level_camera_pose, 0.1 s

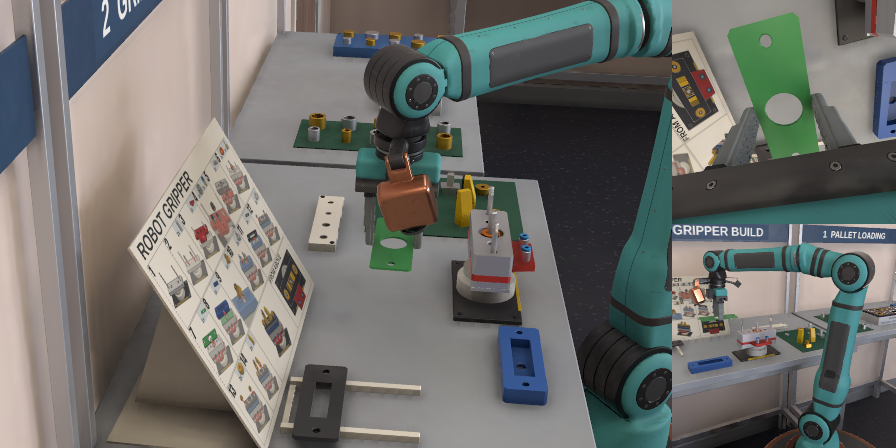R 100 659 1332, -1 100 0, 99 1 -10, 55. Camera 798, 1 43 90, 100 -3 0
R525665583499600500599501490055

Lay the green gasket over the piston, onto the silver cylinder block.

R539657593500600500600500491045
